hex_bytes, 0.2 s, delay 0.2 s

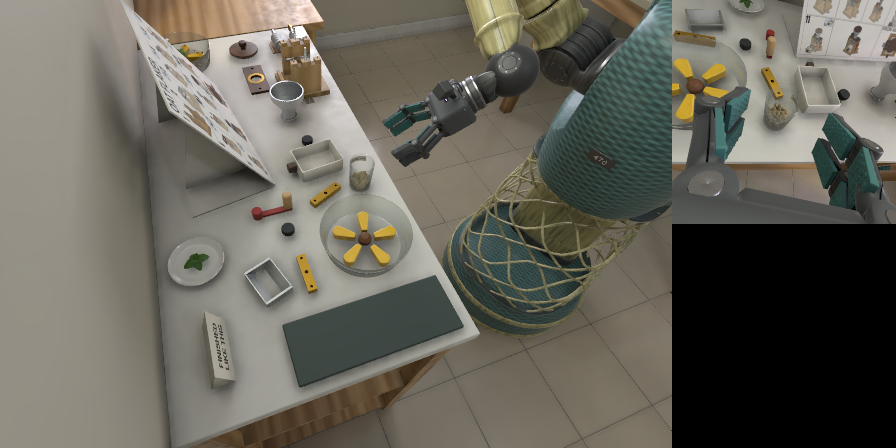R 143 509 561, -76 64 -8, -12 -1 99, 77. Base. Camera 1483, 2 82 57, 100 -3 0

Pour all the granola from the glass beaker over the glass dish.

7917F697081880A81E4F4800800800
